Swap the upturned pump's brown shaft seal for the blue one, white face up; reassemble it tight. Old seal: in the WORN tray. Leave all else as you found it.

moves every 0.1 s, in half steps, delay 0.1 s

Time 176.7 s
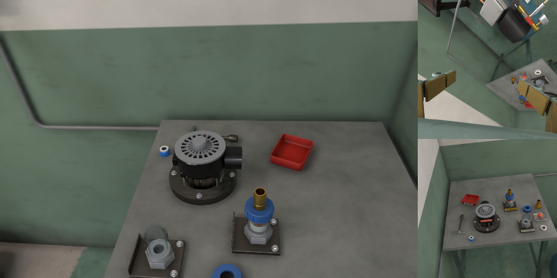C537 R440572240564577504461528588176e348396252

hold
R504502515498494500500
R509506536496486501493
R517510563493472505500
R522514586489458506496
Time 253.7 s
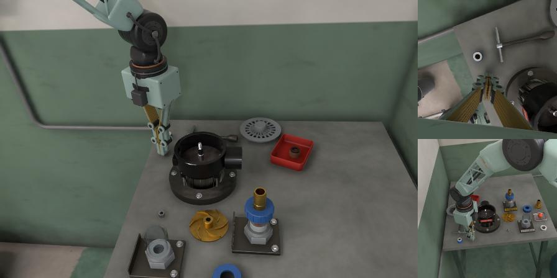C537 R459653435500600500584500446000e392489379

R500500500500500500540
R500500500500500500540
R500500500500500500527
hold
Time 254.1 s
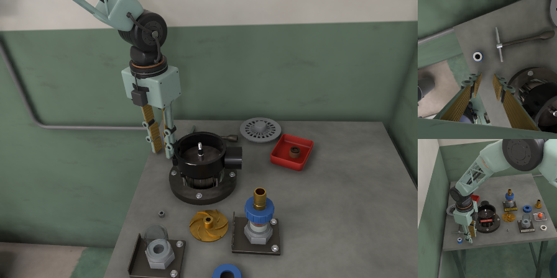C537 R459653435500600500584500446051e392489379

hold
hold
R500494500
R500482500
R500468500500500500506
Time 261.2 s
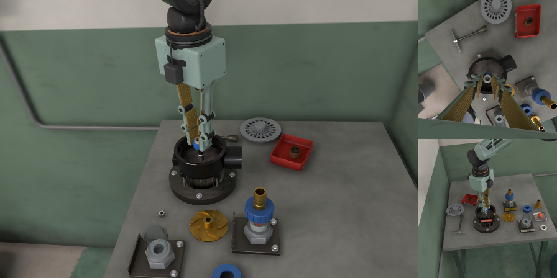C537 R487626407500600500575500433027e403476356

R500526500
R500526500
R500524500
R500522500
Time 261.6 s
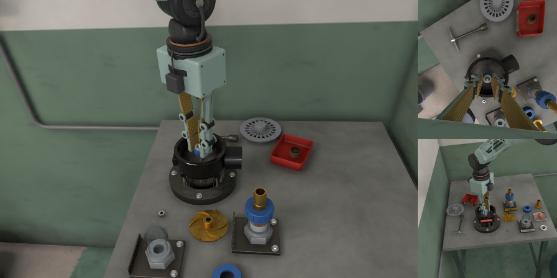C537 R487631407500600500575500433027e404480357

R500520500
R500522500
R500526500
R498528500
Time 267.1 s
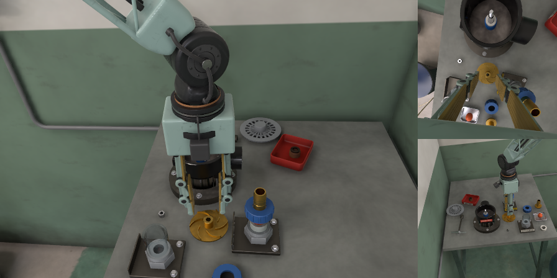C537 R490641369499600500600501503054e412475337

hold
hold
R500516500500500500488
R500530500500500500486
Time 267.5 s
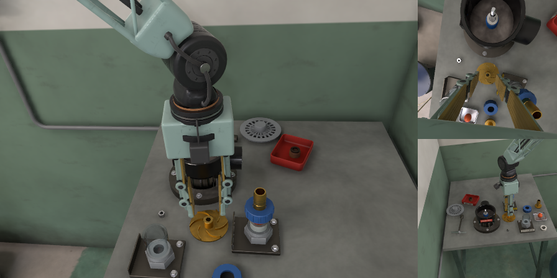C537 R490641369500600500600500502054e412475337

R500540500
R500536500
R500532500
R500528500
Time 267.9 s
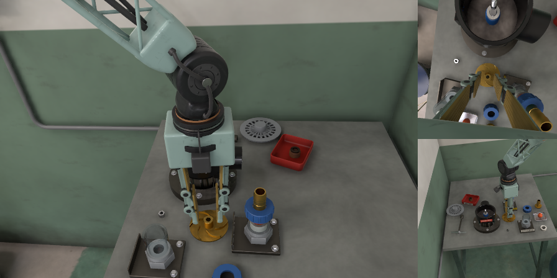C537 R490649369500600500600500502040e414481338

R500516500
hold
hold
R500500500500500500461
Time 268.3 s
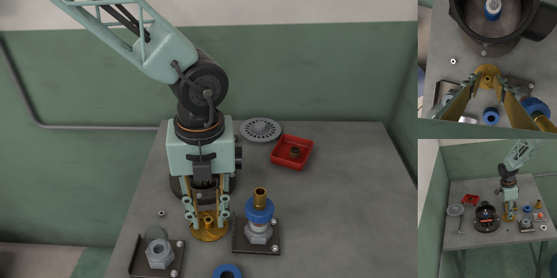C537 R490652369500600500600500502040e415482338

hold
hold
hold
hold
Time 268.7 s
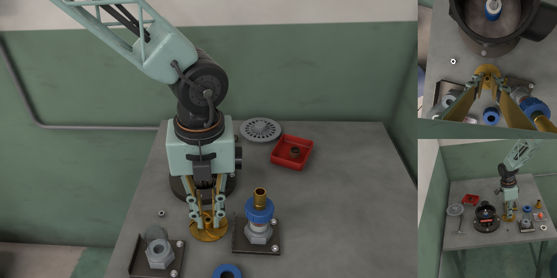C537 R490652369500600500600500502021e415482338

hold
hold
hold
R500478500
R500452500
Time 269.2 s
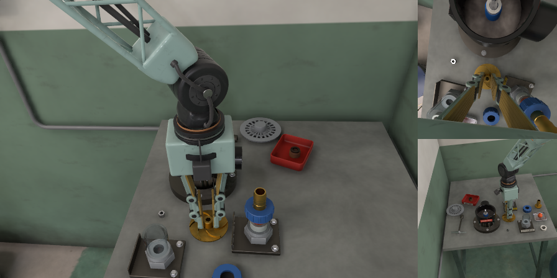C537 R490651369500600500600500502020e414481338

R500420500
R500400502500498500500
R499390510
R497388524500496502500
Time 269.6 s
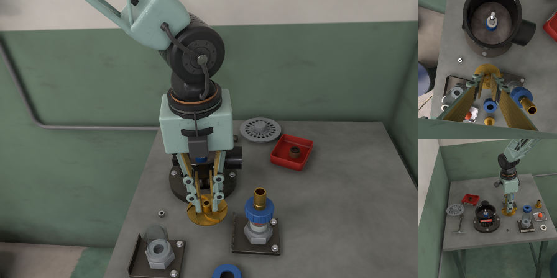C537 R490632370501600501600499503020e409468336

R495408552498492502500
R492430582498488502500
R491460604498486502500
R490482612500486502500
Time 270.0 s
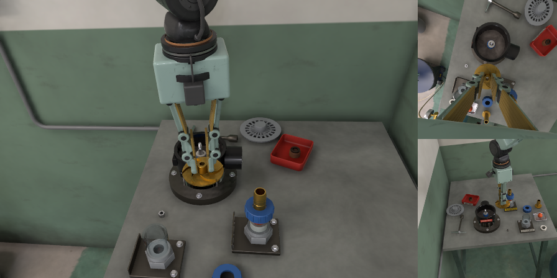C537 R489617385500600499599500511020e403463343

R491500608502486500500
R492508598502488498500
R494514572504492499500
R496520542504496499500
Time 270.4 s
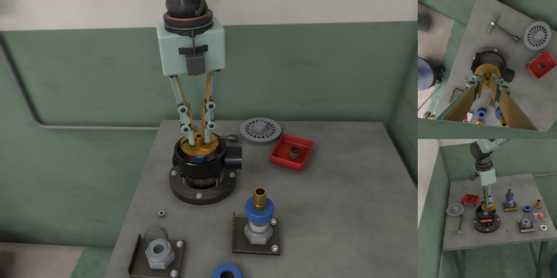C537 R487618404499600498598501519020e401471355

R500514516504498499500
R499504504
hold
hold
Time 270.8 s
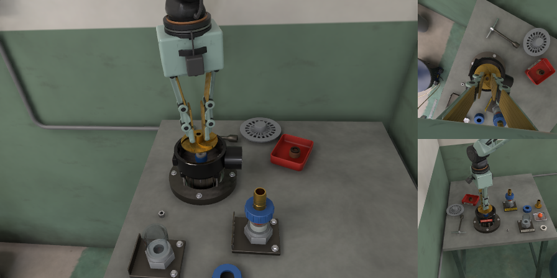C537 R487620407500600500598500519020e401472355

R500502500
R502506500
R502516500
R500522500
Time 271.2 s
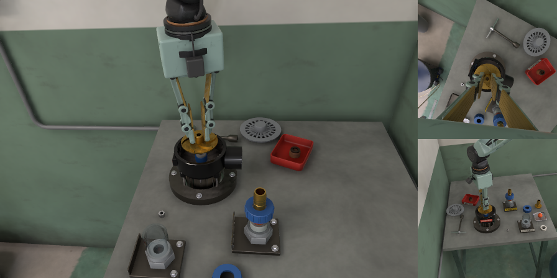C537 R487621407500600500598500519020e402473356

R500526500
R500524500
R500522500
R500522500
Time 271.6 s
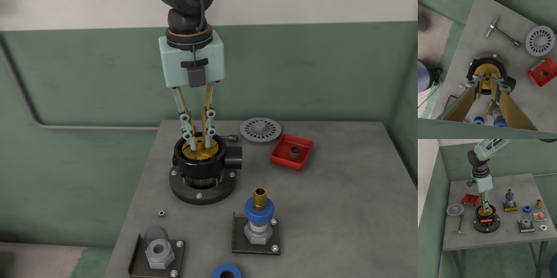C537 R487627407500600500598500519020e403477356

R500520500
R500520500
R500526500
R500526500
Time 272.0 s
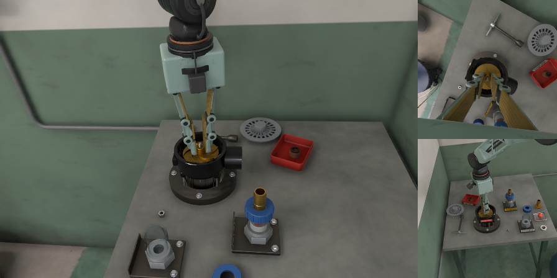C537 R487629407500600500598500519020e404478357

R500526500
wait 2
R500516500
R500506500
R500500500
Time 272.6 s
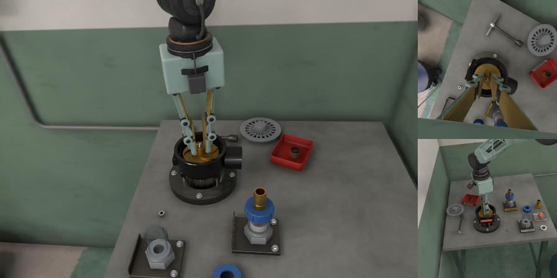C537 R487629407500600500598500519020e403478357

R500496500
R500494500
hold
hold
R500498500
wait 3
R500500500500500500515
hold
hold
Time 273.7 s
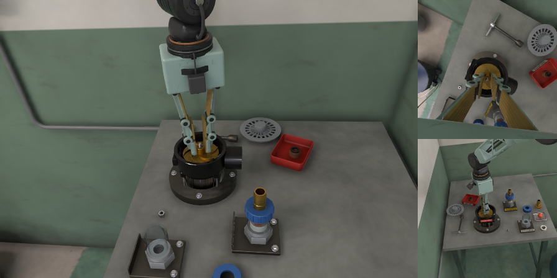C537 R487629407500600500598500519020e403478357

hold
hold
hold
hold
hold
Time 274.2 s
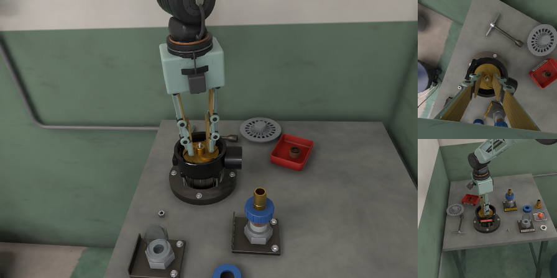C537 R487629407500600500598500519036e403478357

R500478500
R496456497500496500500
R488444486500478500500
R476454470500458500500
R460472452500444502500
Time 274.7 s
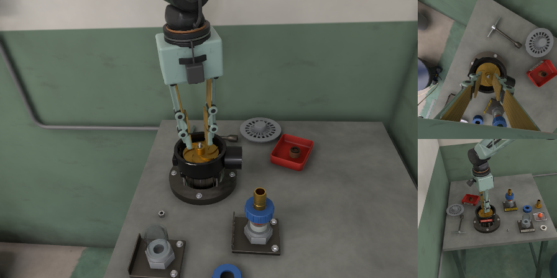C537 R485621405501600500596499529036e400469354

R448482438500440502503
R441492431498438502500
R440498429498436502505
R445508433498436502500
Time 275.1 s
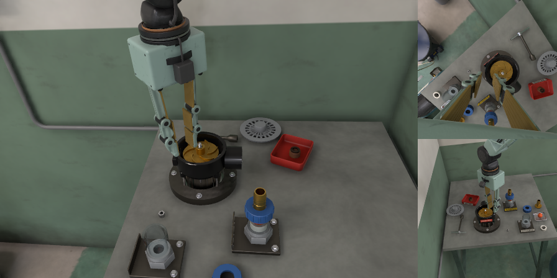C537 R475618392501600501574499567039e395454347

R452520441497436504500
R460536452497436504500
R469550463497436504500
R479566475498438502500
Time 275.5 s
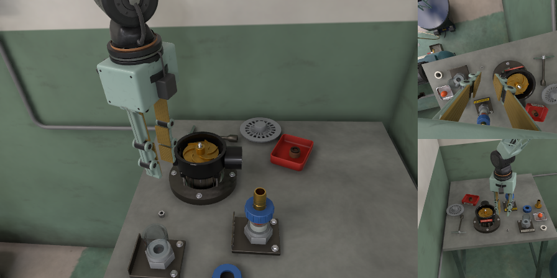C537 R466621382501600501541499591041e394450343

R486574484498438502500
R493574491498442500500
R499570496500448500500
R500554500500460500500
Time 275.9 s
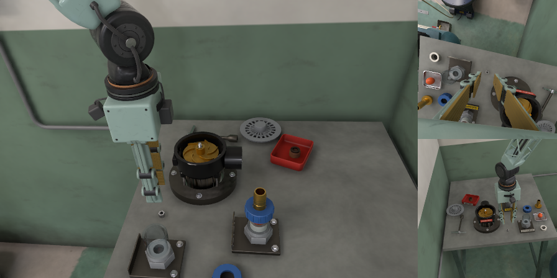C537 R463636378500600500498500600041e399458344

R500538500500474500500
R500518502500488498500
R500506500500496498500
hold
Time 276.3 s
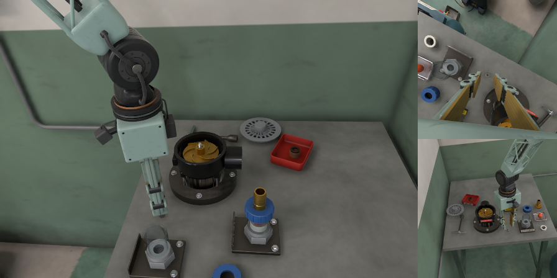C537 R463645378500600500476500597041e402464346

hold
hold
R500514500500500500484
R500526500
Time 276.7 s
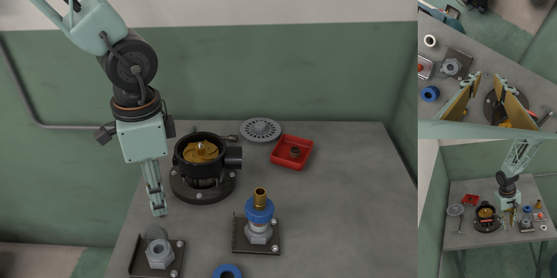C537 R463645378500600500476500597041e402464346

R500536500
R500530500
R500526500
R500524500
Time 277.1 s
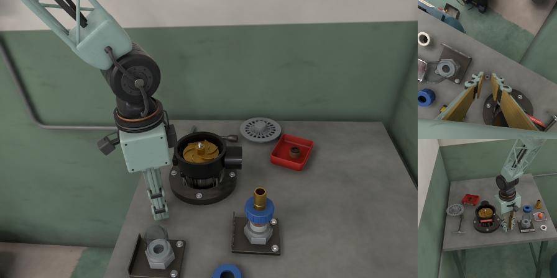C537 R463652378500600500476500597025e404469347

R500514500
R500504500
hold
R500500500500502500476
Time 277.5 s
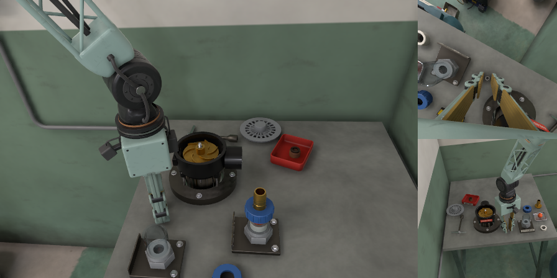C537 R463654378500600500476500597025e405471348

hold
R500500500500500500500
hold
hold
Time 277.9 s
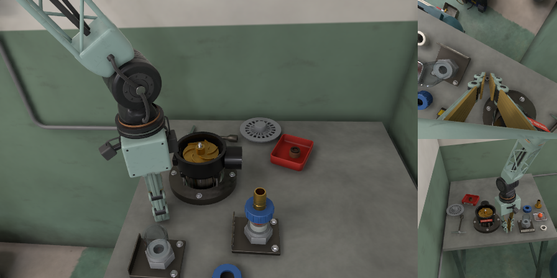C537 R463654378500600500477500597013e405471348

hold
hold
hold
R500478500
R500452500
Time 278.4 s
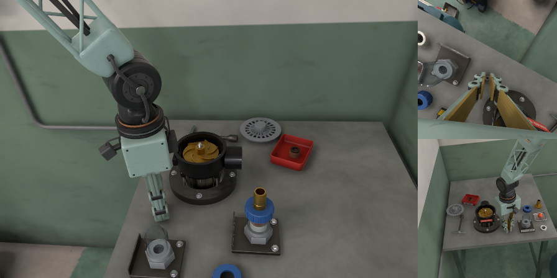C537 R463654378500600500477500597012e405471348

R500420500
R500404502
R505392507
R516392518
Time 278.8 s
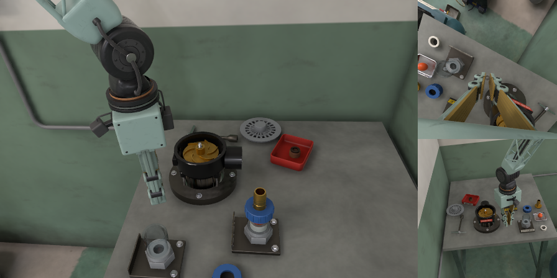C537 R463634378501600501477500597012e398456344

R536410542499496504500
R554432562
R567462580498496502500
R572486587500494498500
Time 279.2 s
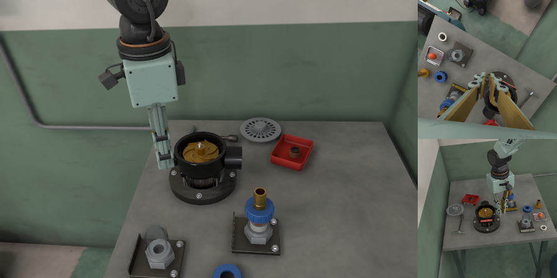C537 R471619387499600500475500597012e395453345

R570504587
R564510578503496496500
R546518557
R529524537
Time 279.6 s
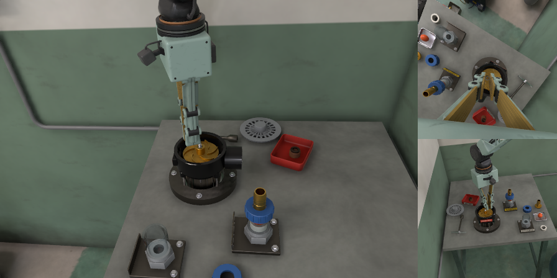C537 R485619405498600498472501596012e401471355

R514520516505498497500
hold
hold
hold
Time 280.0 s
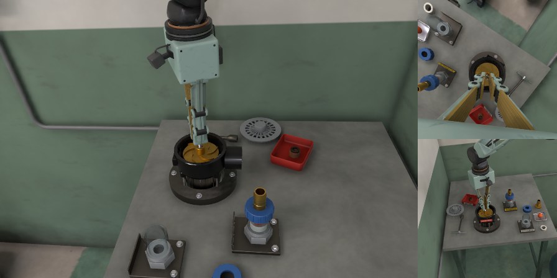C537 R487622407500600500471500596012e402473355

R500504500
R502508500
R502510500
R500512500
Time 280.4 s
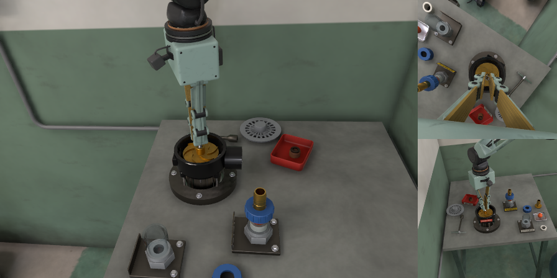C537 R487623407499600500471500596012e402474356

R500512500
R500510500
R500506500
hold
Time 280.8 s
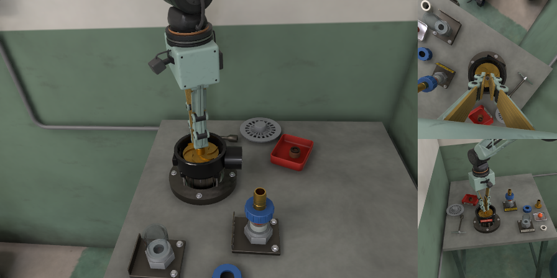C537 R487624407500600500471500596012e402475356

hold
R500504500500534500500
R500504500500570500500
R500504500500586500500
R500504500500586500500
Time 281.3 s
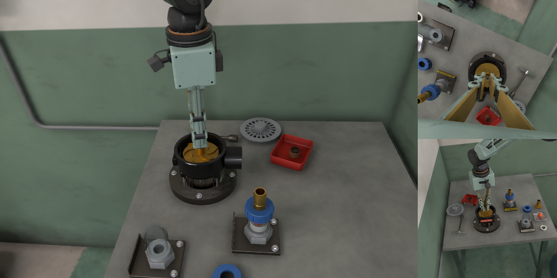C537 R487624407500600500502500600012e402475356

R500504500500586500500
R500504500500586500500
R500504500500588500500
R500504500500588500500
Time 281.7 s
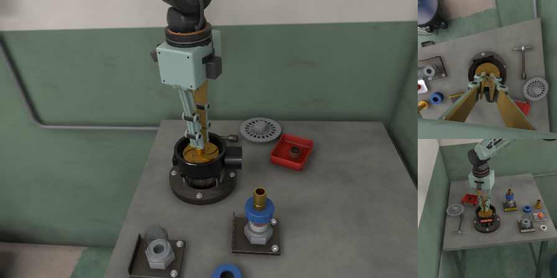C537 R487625407500600500559500581012e402475356

R500504500500586500500
R500504500500586502500
R500504500500586502500
R500504500500586500500
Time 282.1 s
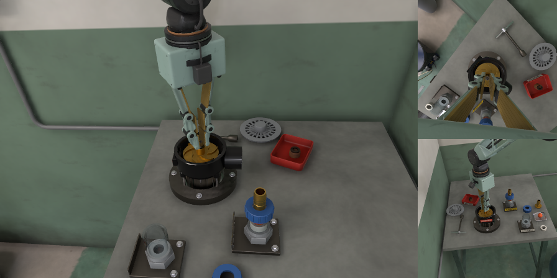C537 R487625407500600500592500538012e402475356

R500504500500588500500
R500504500500588500500
R500504500500588500500
R500504500500586500500
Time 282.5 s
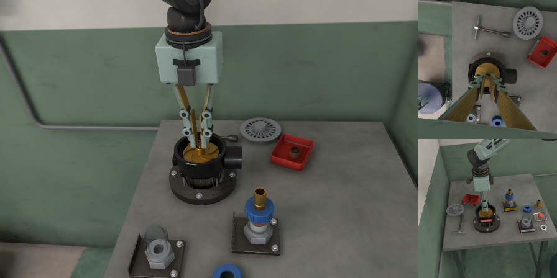C537 R487625407500600500597500477012e402475356

R500504500500586502500
R500504500500586500500
R500504500500586500500
R500504500502586500500
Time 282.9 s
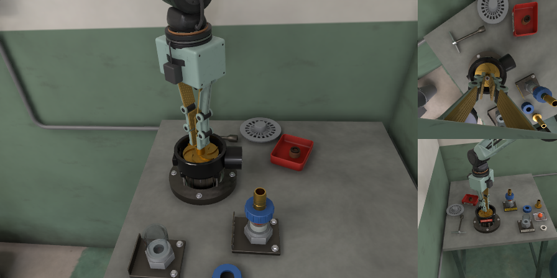C537 R487625407500600500566500425012e402475356

R500504500502586500500
R500504500500588500500
R500504500500586502500
R500504500500586500500
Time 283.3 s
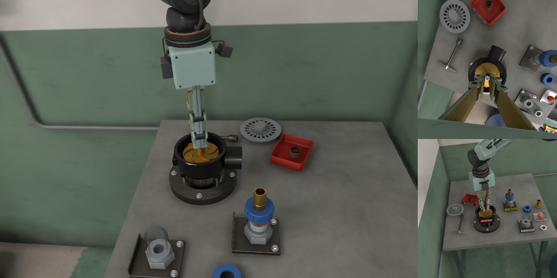C537 R487625407500600500502500400012e402475356

R500504500500586500500
R500504500500586500500
R500504500502586500500
R500504500502586500500
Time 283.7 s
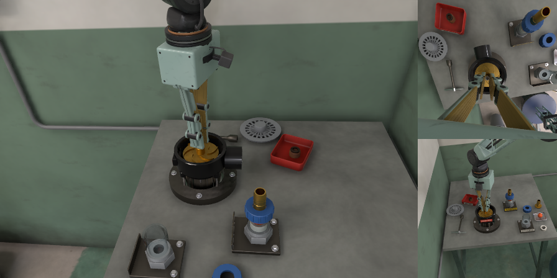C537 R487625407500600500450500413012e402475356

R500502500500586500500
R500502500500588500500
R500502500502588500500
R500502500502586500500
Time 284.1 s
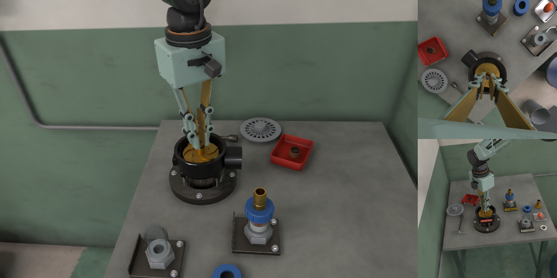C537 R487625407500600500406500466012e402475356

R500502500500584500500
R500502500500586500500
R500502500500586500500
R500502500500586500500
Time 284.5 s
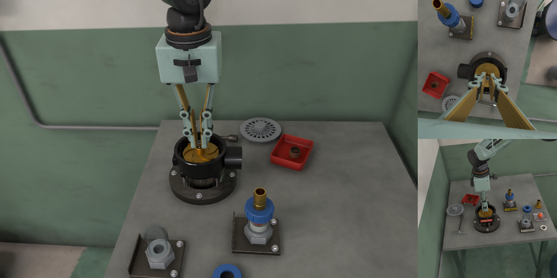C537 R487625407500600500402500519012e402475356

R500502500500584500500
R500502500500566500510
R500502500500534502509
hold
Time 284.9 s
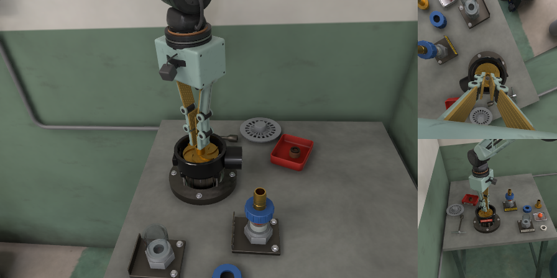C537 R487625407500600500430500572014e402476356

hold
R500498500500480500500
R500498500500448498500
R500500500500424500500
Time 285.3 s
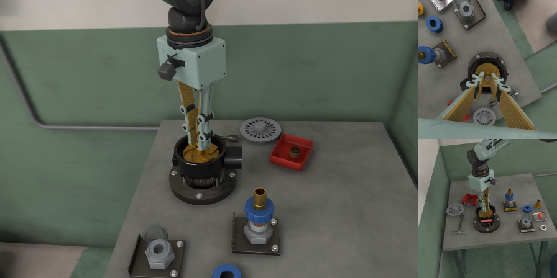C537 R487625407500600500425500566021e402475356

R500500500500414500500
R502500500500414500500
R500500500502414500500
R500498500502414500500
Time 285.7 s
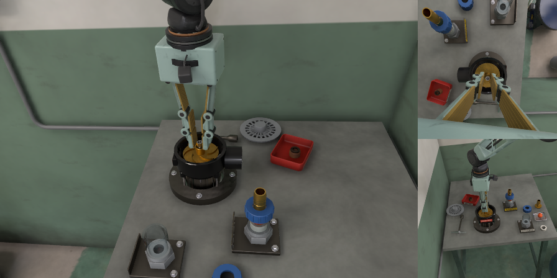C537 R487625407500600500402500518021e402476356

R500500500500414500500
R500500500500416500500
R500500500500416500500
R500502498500414500500
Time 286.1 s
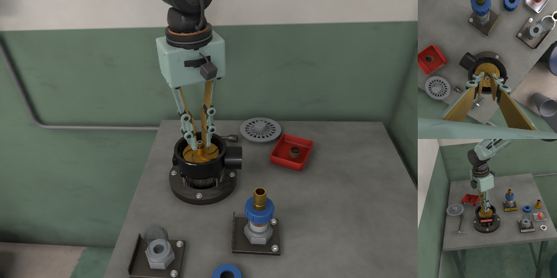C537 R487625407500600500413500451021e402475356

R500500500500414500500
R500500500500416500500
R500500500500416500500
R500500500500414500500
